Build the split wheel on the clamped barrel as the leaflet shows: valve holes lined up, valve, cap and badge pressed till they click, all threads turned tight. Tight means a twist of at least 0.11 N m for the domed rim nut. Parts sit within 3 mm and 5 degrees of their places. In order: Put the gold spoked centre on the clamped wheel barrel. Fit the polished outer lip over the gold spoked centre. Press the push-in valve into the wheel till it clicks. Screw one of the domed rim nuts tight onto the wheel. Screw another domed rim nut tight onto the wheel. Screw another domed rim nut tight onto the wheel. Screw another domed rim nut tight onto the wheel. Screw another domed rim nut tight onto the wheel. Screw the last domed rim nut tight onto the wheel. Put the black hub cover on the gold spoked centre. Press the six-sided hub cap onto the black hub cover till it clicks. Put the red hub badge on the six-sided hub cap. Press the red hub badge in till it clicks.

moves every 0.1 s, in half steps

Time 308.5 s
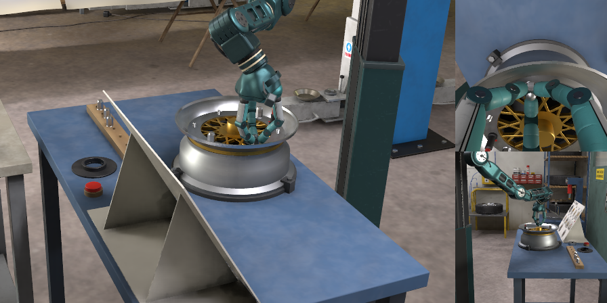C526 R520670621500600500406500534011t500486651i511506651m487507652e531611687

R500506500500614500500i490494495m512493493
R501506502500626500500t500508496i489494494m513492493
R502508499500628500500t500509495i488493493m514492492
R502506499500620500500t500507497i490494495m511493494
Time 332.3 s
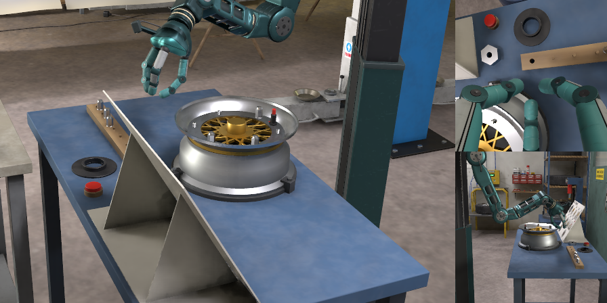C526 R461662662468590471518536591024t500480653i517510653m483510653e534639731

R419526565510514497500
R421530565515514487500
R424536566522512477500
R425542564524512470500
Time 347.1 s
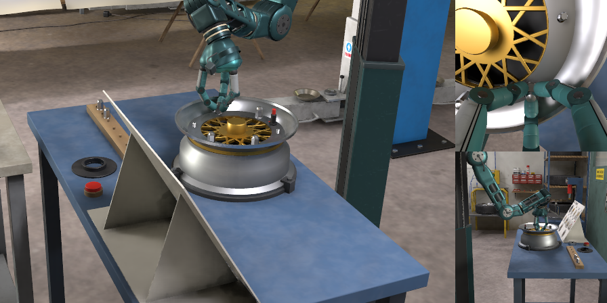C526 R501671664500600500431500572010t500487652i511506651m488507651e531635722

R499500502500586500500t500518490i478488485m523487484
R501498502500608500500t500515492i482490488m520489487
R501498502500614500500t500519489i477487484m524486483
R501498502498616501500t500521487i474485481m527484480
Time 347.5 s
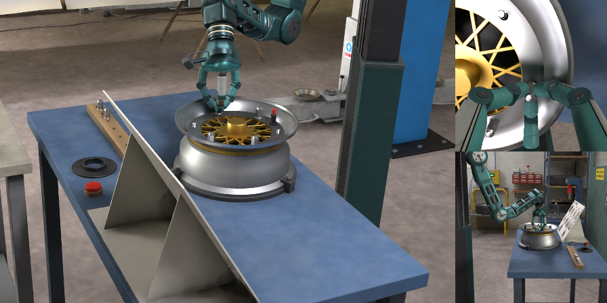C526 R500671664500600500499500600009t500488651i510506651m488507651e538639727

R500498500498608501500t500517490i479488485m522487485
R500490500499570502500t500506497i493496496m508495496
R500484500499520502500t500499500i501500500m499500500
R500482500501460502500t500499500i501501500m499501500
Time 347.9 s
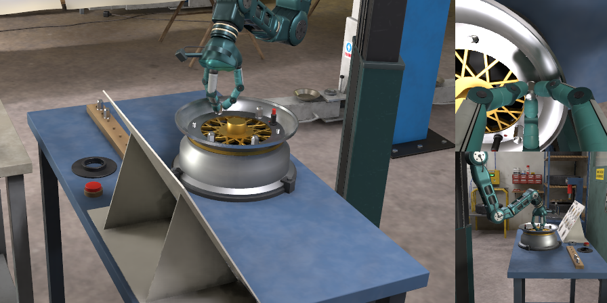C526 R500670664500600500534500594012t500486652i512507652m487508652e543641729

R500486500500416500500t500498500i501501500m499501500
R500494500500392500500t500498500i501501500m498501500
R500502500500388500500t500501501i500500501m501500501
R498510501500386500500t500504499i495497498m506497498
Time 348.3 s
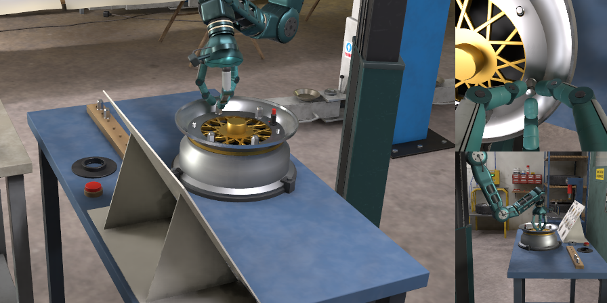C526 R501669665499600500460500592014t500485652i513507652m486508652e536638726

R498518499500394500500t500517491i480488487m521488487
R500514500499432498500t500499500i501501501m499500501
R500510500501482498500t500510495i489494494m513492493
R498510501502542499500t500521488i477487483m526485481
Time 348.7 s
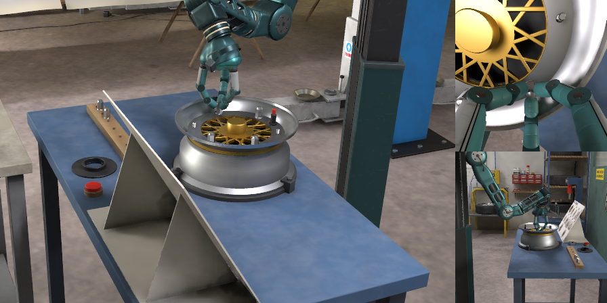C526 R500670664500600499430500572010t500487651i510506651m488507652e531635722

R500510500502586499500t500528482i468482473m533481471
R501510502502610499500t500526483i471483476m532481473
R501510502501616498500t500525484i472484477m531482474
R501510502499616498500i472484478m531482475
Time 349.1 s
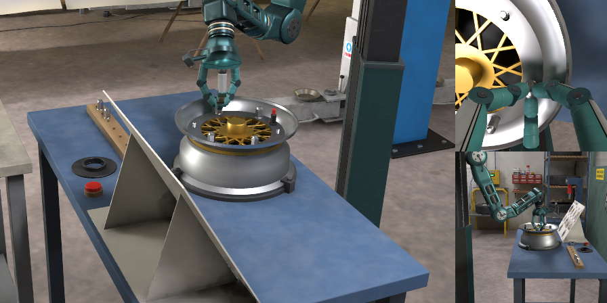C526 R500669664500600500498500600007t500488651i509505650m489507651e538639727

R500510500500610500500t500519489i478487484m524486482
R500504500501572502500t500507497i492495496m509495496
R500496500501522502500t500499500i501500500m499500500
R500496500500462500500t500499500m499501500
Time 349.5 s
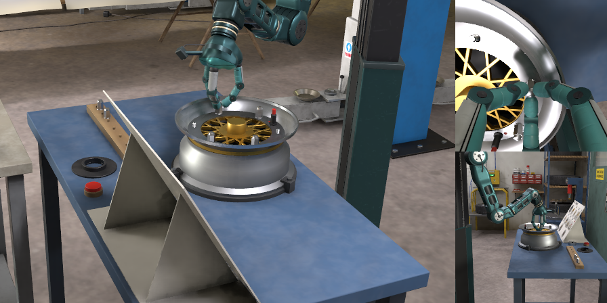C526 R500669665500600500534500594010t500487651i511506651m488507651e542640728

R500496500500416500500t500498499i501501499m498501499
R500496500500394500500t500498500i501501500m498501500
R500498500500388500500t500503499i497498499m504498499
R498508501500386500500t500504499i496497498m505497498
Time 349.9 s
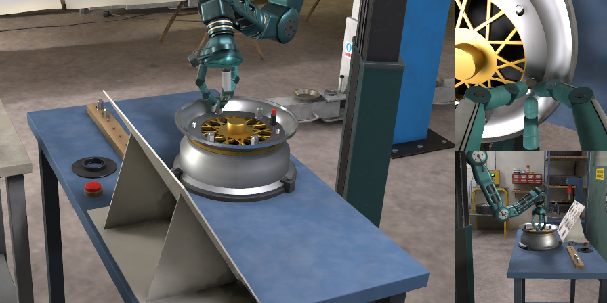C526 R501668665499600500460500592010t500487651i511506650m488507650e536638726

R498516499500392500500t500505499i495497498m506496498
R499516498499432498500t500503499i497498499m503498499
hold
hold
